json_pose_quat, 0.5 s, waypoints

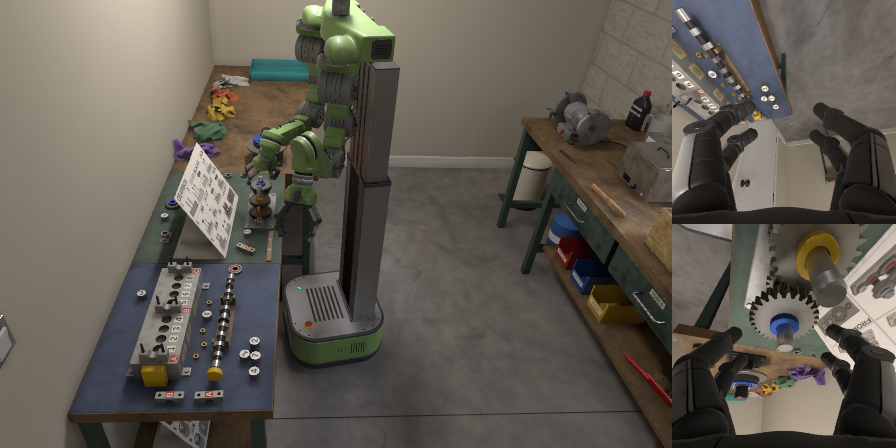R 317 -69 956, 14 -48 -86, 97 25 1, 94, tips 18 -54 147, 18 55 147, -18 54 147, -18 -54 147. L 280 570 1130, 18 34 -93, -88 47 0, 64, tips 18 40 146, 18 -40 147, -18 -40 146, -18 40 147. Base. Camera 482 1741 2023, -22 -78 -58, -97 23 5
{"right": {"position": [0.317, -0.069, 0.956], "rotation": [0.209, 0.591, 0.764, -0.155], "gripper": 0.094, "thumb": [0.018, -0.054, 0.147], "index": [0.018, 0.055, 0.147], "middle": [-0.018, 0.054, 0.147], "ring": [-0.018, -0.054, 0.147]}, "left": {"position": [0.280, 0.570, 1.130], "rotation": [0.165, -0.503, 0.842, 0.101], "gripper": 0.064, "thumb": [0.018, 0.040, 0.146], "index": [0.018, -0.040, 0.147], "middle": [-0.018, -0.040, 0.146], "ring": [-0.018, 0.040, 0.147]}, "base": [0.000, 0.000, 0.000]}

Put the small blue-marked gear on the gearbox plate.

{"right": {"position": [0.327, -0.075, 0.969], "rotation": [0.220, 0.553, 0.790, -0.148], "gripper": 0.082, "thumb": [0.018, -0.047, 0.147], "index": [0.018, 0.047, 0.147], "middle": [-0.018, 0.047, 0.147], "ring": [-0.018, -0.047, 0.147]}, "left": {"position": [0.265, 0.570, 1.129], "index": [0.018, -0.041, 0.147], "middle": [-0.018, -0.041, 0.146], "ring": [-0.018, 0.041, 0.147]}}
